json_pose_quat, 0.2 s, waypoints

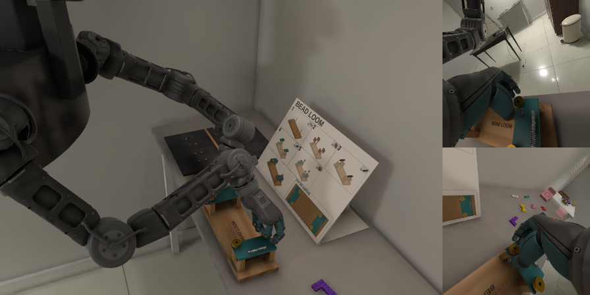R 613 -61 98, 1 0 -100, 84 -55 1, 36, tips 15 22 124, 24 72 125, 6 72 125, -10 41 65. L 441 70 99, 0 1 -100, 54 84 0, 36, tips 15 -21 124, 24 -73 126, 6 -72 125, -10 -40 65. Base. Camera 586 -791 866, -11 82 -56, 99 14 0
{"right": {"position": [0.613, -0.061, 0.098], "rotation": [0.000, 0.880, 0.475, 0.005], "gripper": 0.036, "thumb": [0.015, 0.022, 0.124], "index": [0.024, 0.072, 0.125], "middle": [0.006, 0.072, 0.125], "ring": [-0.010, 0.041, 0.065]}, "left": {"position": [0.441, 0.070, 0.099], "rotation": [0.003, -0.283, -0.959, -0.003], "gripper": 0.036, "thumb": [0.015, -0.021, 0.124], "index": [0.024, -0.073, 0.126], "middle": [0.006, -0.072, 0.125], "ring": [-0.010, -0.040, 0.065]}, "base": [0.000, 0.000, 0.000]}

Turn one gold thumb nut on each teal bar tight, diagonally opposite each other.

{"right": {"position": [0.614, -0.061, 0.098], "rotation": [-0.001, 0.770, 0.638, 0.002], "thumb": [0.015, 0.021, 0.124], "index": [0.024, 0.073, 0.125], "middle": [0.006, 0.072, 0.126]}, "left": {"position": [0.440, 0.071, 0.098], "rotation": [0.004, -0.091, -0.996, -0.003], "thumb": [0.015, -0.022, 0.124], "ring": [-0.010, -0.040, 0.066]}}
